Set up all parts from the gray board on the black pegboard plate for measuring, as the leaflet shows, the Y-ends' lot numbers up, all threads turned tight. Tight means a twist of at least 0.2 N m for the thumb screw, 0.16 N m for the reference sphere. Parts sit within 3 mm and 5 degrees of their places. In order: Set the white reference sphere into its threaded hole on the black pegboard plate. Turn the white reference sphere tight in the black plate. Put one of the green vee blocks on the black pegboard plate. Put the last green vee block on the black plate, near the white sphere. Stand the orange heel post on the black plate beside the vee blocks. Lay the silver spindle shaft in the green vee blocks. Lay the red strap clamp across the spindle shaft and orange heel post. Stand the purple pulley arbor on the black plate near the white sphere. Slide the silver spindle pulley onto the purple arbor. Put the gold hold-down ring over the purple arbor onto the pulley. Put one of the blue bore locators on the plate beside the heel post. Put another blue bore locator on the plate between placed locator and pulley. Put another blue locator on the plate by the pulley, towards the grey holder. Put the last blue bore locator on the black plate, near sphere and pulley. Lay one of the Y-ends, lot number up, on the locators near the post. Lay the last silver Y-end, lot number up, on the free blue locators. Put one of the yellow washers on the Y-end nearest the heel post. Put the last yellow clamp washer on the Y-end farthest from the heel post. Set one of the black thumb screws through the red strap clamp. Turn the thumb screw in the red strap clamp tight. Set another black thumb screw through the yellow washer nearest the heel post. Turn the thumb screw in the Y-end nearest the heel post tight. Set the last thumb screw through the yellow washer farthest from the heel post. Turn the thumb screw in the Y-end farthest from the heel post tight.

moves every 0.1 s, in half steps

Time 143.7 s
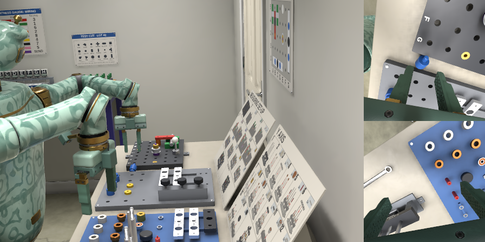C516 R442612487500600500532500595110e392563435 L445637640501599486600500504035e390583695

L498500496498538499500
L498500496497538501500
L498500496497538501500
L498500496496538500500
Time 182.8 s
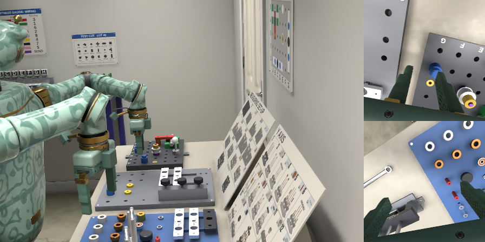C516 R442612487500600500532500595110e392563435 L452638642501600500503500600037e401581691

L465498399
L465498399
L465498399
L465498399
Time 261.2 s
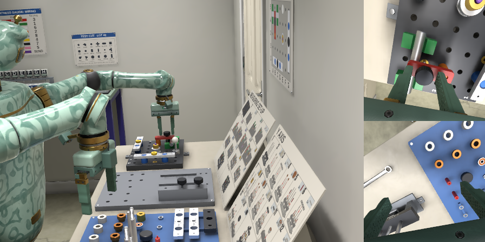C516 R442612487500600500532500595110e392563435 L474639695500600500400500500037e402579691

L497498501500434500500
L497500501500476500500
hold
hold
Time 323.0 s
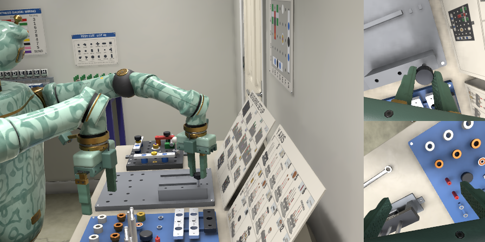C516 R442612487500600500532500595110e392563435 L501633567501600500583500444026e447569616

L500450500
L499450502500498500500
L493458512500490500500
L486470524500480500500
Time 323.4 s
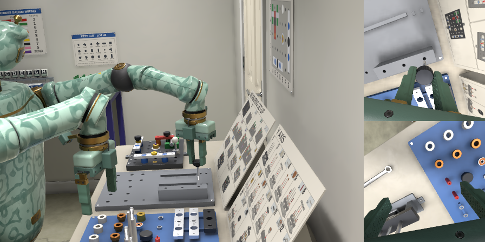C516 R442612487500600500532500595110e392563435 L501624568501600500583499445026e446564617

L484484535500470500500
L481494540501466503500
L480498541501464503500
L481500540500462500500
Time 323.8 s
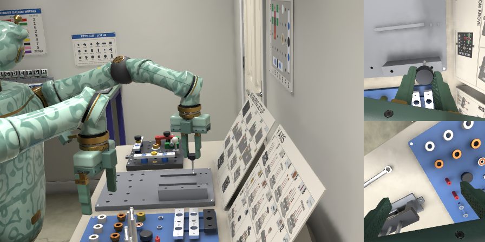C516 R442612487500600500532500595110e392563435 L497621575500600500593500464026e445559626

L480498541500462500500
L480498541500464500500
L481498540500462500500e487492546
L479500539499462502500e489500545
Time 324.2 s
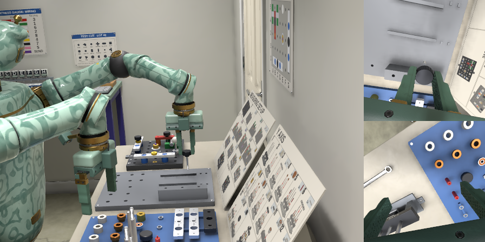C516 R442612487500600500532500595110e392563435 L493621585501600500600499495026e442556636

L479500539501464503500e486498543
L481498540502464501500
L481498540500462500500
L481498540500462500500e482496541
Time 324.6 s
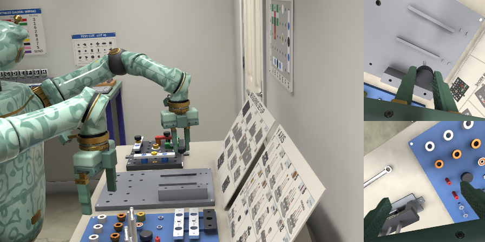C516 R442612487500600500532500595110e392563435 L489621593501600500597499523026e439555645

L481500540500464500500e484504542
L481498540500464500500
L479498539499462502500
L479500539499462502500e481500535
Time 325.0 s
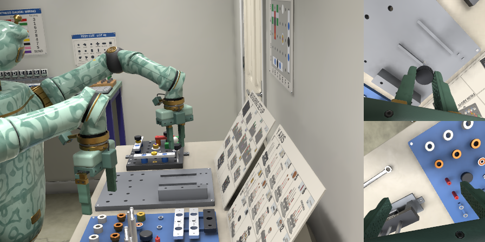C516 R442612487500600500532500595110e392563435 L485621600501600500589499545026e435554653

L481498540500464500500e482508538
L481498540502464501500e480508537
L481498540502464501500e478500533
L479500539500464500500e479502532
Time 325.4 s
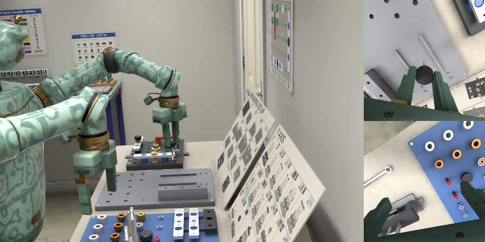C516 R442612487500600500532500595110e392563435 L481622609500600500573500568026e430556661

L481498540500462500500e476508537
L480500541499462502500e477510535
L481498540500464500500e474502531
L479498539500464500500e474506531
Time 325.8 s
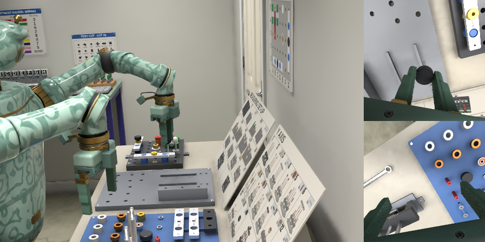C516 R442612487500600500532500595110e392563435 L477621619501600500549500587026e425557669

L480500537502464501500e476516532
L481500540502462501500
L481500540500462500500
L479498539500464500500e474514528
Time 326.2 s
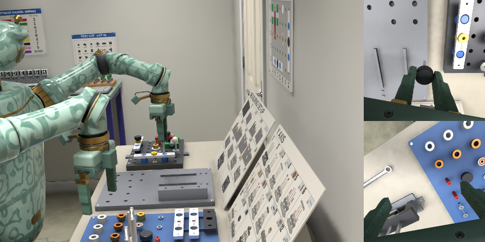C516 R442612487500600500532500595110e392563435 L473622627501600500523500597026e419559676

L479498539500464500500e473522530
L482498538500464500500e472518527
L482500538500462500500e473520526
L481498540500462500500e474522524
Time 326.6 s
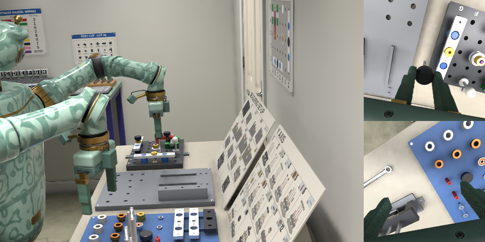C516 R442612487500600500532500595110e392563435 L469621635501600500496500600026e413564682

L481500540502464501500
L481500540502464501500
L480504537500464500500
L481508535500464500500
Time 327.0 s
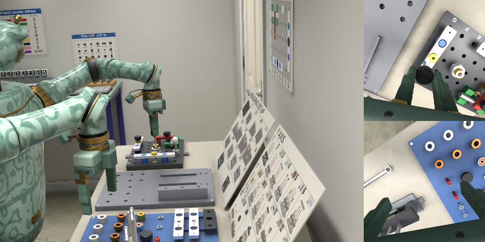C516 R442612487500600500532500595110e392563435 L465622644501600500469500595026e406567687

L486518527500462500500e482526515
L493524515500464500500
L497518505500478500500
hold
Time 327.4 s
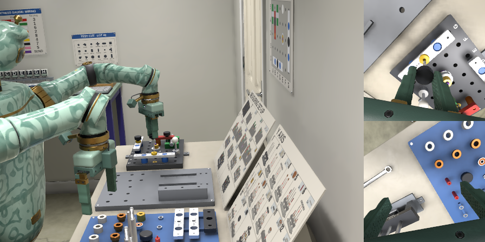C516 R442612487500600500532500595110e392563435 L464626648501600500447500585026e404571689

hold
hold
L500504500
L500508500
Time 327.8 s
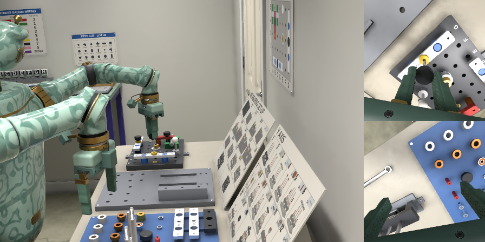C516 R442612487500600500532500595110e392563435 L463626648501600500447500585026e404572689

L501508498
hold
L500502500
L499500502
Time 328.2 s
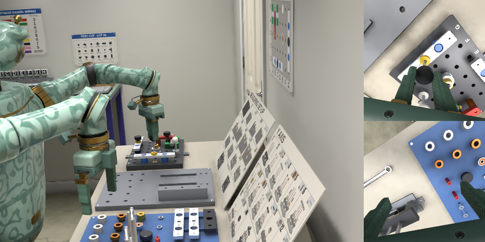C516 R442612487500600500532500595110e392563435 L464628647501600500447500585026e404572689

hold
L497500501
hold
L498504499
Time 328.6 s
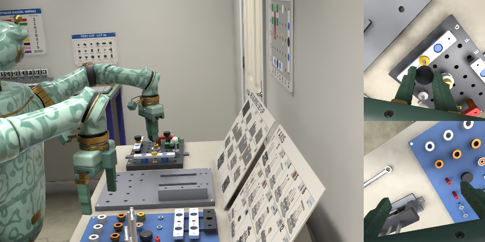C516 R442612487500600500532500595110e392563435 L464628648501600500447500585026e404572689

L500506500
L500506500
hold
hold
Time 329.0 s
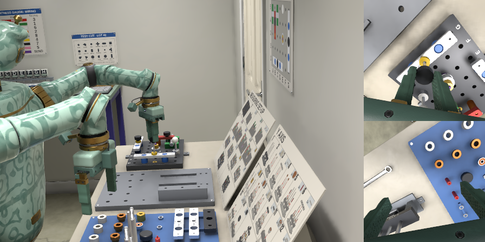C516 R442612487500600500532500595110e392563435 L464629648501600500447500585026e404572689

hold
L500494500
L500488500
L498484499
L498486499499500502500
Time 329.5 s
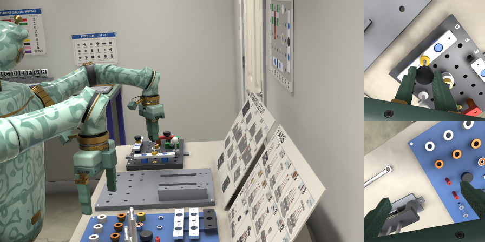C516 R442612487500600500532500595110e392563435 L464627647501600500447500585026e404572689

L498490499492500509500
L500496500486500515500
L500498500
hold
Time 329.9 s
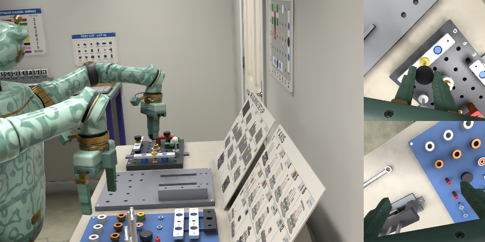C516 R442612487500600500532500595110e392563435 L464626647494600494447502585026e405571688

L497498501500500500500
hold
hold
L500502500
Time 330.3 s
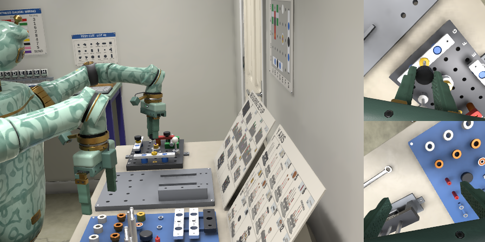C516 R442612487500600500532500595110e392563435 L464626648494600494447502585026e405571688

L498506499499500502500
L498506499
L498504499
L500502500
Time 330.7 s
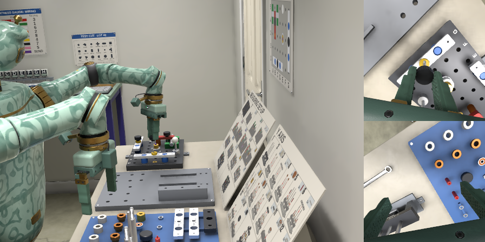C516 R442612487500600500532500595110e392563435 L464628647493600493447502585026e405571688

L499500502
hold
L497502501
L497504501
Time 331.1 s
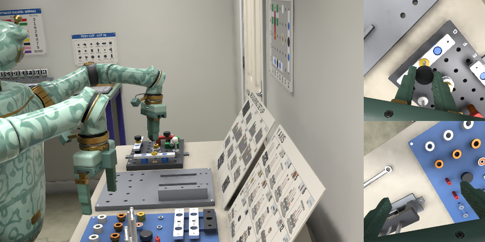C516 R442612487500600500532500595110e392563435 L464628647493600493447502585026e405572688

L498506499
L498510499
L500512500
hold
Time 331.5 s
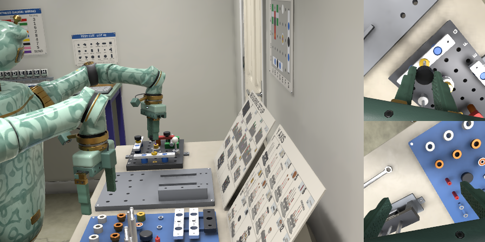C516 R442612487500600500532500595110e392563435 L464628647493600493447502585026e405571688

L499512502500500500500
L497512501
hold
hold
L499506502
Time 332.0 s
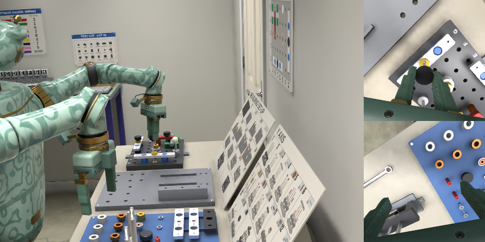C516 R442612487500600500532500595110e392563435 L464628647493600494447502585026e405572688

L499500502
L499494502
L498490499
L498490499
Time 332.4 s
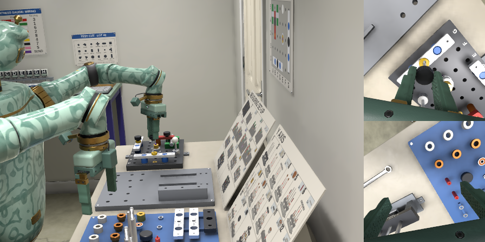C516 R442612487500600500532500595110e392563435 L463627648493600493447502585026e405571688

hold
hold
hold
L500502500
L500506500
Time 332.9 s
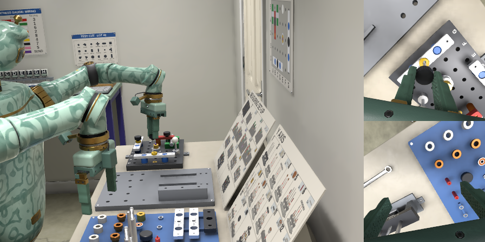C516 R442612487500600500532500595110e392563435 L464626648493600493447502585026e405571688

L501506498
L501504498
hold
L500500500
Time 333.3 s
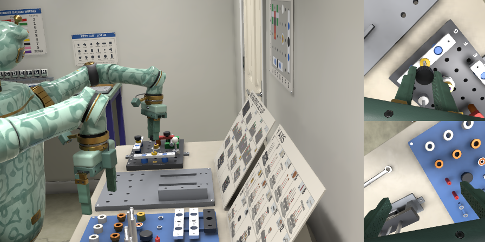C516 R442612487500600500532500595110e392563435 L464628647493600494447502585026e406572688

L501500503
L498500503
L496500502
L495500501
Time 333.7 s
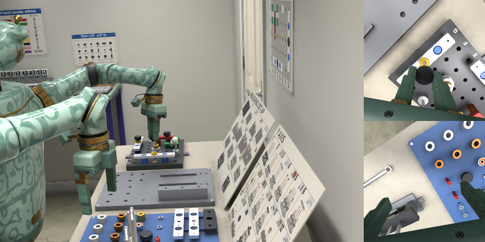C516 R442612487500600500532500595110e392563435 L464628648493600493447502585026e405572688

L496500500
L497500498
L498500496
L499502497
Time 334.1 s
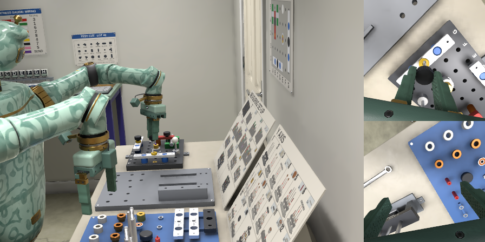C516 R442612487500600500532500595110e392563435 L463628647493600494447502585026e405572689

L501504498
L502506501
L502508501
L502512501
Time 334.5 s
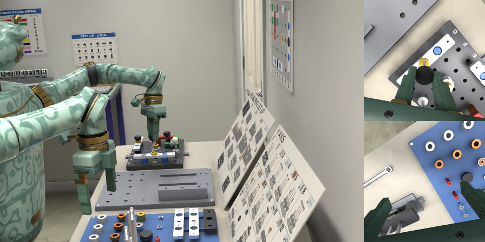C516 R442612487500600500532500595110e392563435 L463628647493600494447502585026e405572688

hold
hold
L499506502
L497500501
L498494499
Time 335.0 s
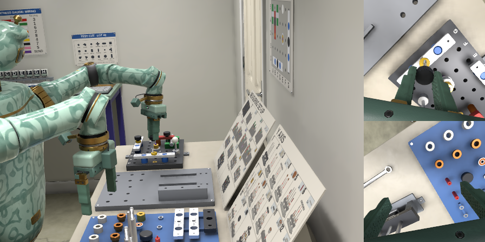C516 R442612487500600500532500595110e392563435 L464628647493600493447502585026e405572688

L498490499501500498500
L500490500507500488500
L499496502512500479500
L497498501509500485500
